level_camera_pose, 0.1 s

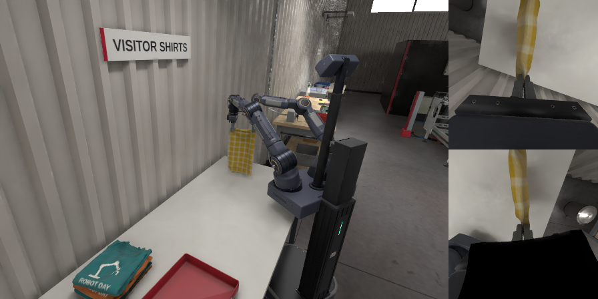R 230 536 1637, 0 100 0, 18 0 98, 3. L 83 550 1663, -1 100 0, -18 0 -98, 3. Base. Camera 889, 2 39 92, 100 -4 0
R558634659500600500518500598003 L521638666499600500482500402003 B500500500

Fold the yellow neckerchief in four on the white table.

R558634659500600500518500598006
